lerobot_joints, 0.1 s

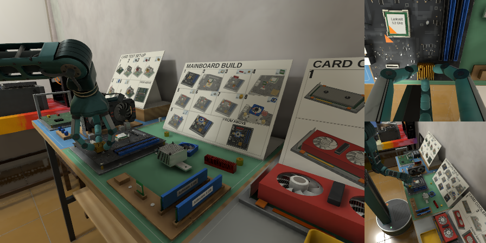R joints 42 -12 103 41 -96 83, 293 -92 845, 3 1 -100, -54 -84 -2, 31, tips 0 -26 152, 24 14 152, -15 9 149. Torso joints 811. Base. Camera 75 -610 1060, 72 63 -29, 66 -75 -2
{"j1.pos": 42.5, "j2.pos": -11.8, "j3.pos": 102.9, "j4.pos": 41.1, "j5.pos": -96.1, "j6.pos": 82.7, "grip.pos": 21, "thumb_x.pos": 0.0, "thumb_y.pos": -26.0, "thumb_z.pos": 152.1, "index_x.pos": 23.9, "index_y.pos": 13.8, "index_z.pos": 151.9, "middle_x.pos": -15.2, "middle_y.pos": 8.8, "middle_z.pos": 148.8, "t1.pos": 811.2, "forward.pos": 0.0, "left.pos": 0.0, "turn_left.pos": 0.0}

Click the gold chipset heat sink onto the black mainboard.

{"j1.pos": 42.8, "j2.pos": -11.7, "j3.pos": 101.8, "j4.pos": 41.3, "j5.pos": -95.6, "j6.pos": 82.0, "grip.pos": 11, "thumb_x.pos": 1.0, "thumb_y.pos": -6.9, "thumb_z.pos": 144.0, "index_x.pos": 1.9, "index_y.pos": -4.2, "index_z.pos": 138.9, "middle_x.pos": -2.7, "middle_y.pos": 2.5, "middle_z.pos": 142.4, "t1.pos": 811.2, "forward.pos": 0.0, "left.pos": 0.0, "turn_left.pos": 0.0}
